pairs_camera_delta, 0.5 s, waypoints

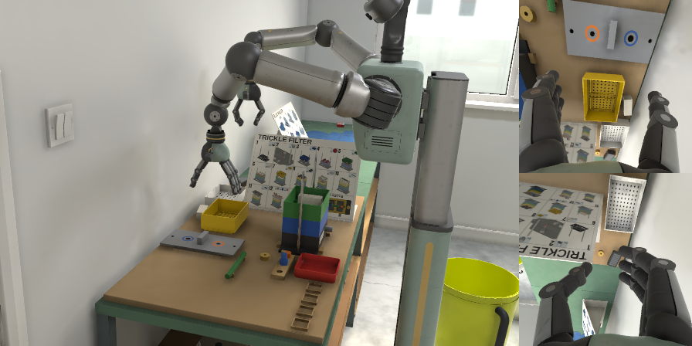R -43 -202 2052, -3 95 30, -100 -5 6, 40, tips 0 -29 145, 23 28 147, 0 28 147, -23 28 147. L -144 40 1708, -4 96 28, -97 -11 23, 126, tips 0 76 145, 23 -74 147, 0 -74 147, -23 -74 147. Base. Camera 739, 4 -96 -29

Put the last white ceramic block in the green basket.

R: position x=+0 y=+0 z=+1 rotation rx=+0.0 ry=-0.1 rz=+0.0 grip=-1 thumb thumb_x=+0 thumb_y=+0 thumb_z=+0 index index_x=+0 index_y=+0 index_z=+0 middle middle_x=+0 middle_y=+0 middle_z=+0 ring ring_x=+0 ring_y=+0 ring_z=+0 | L: position x=+29 y=+52 z=+132 rotation rx=+0.4 ry=+0.3 rz=+0.7 thumb thumb_x=+0 thumb_y=+0 thumb_z=+0 index index_x=+0 index_y=+1 index_z=-1 middle middle_x=+0 middle_y=+0 middle_z=-1 ring ring_x=+0 ring_y=+0 ring_z=+0 | base forward=+0 left=+0 turn_left=+0.0
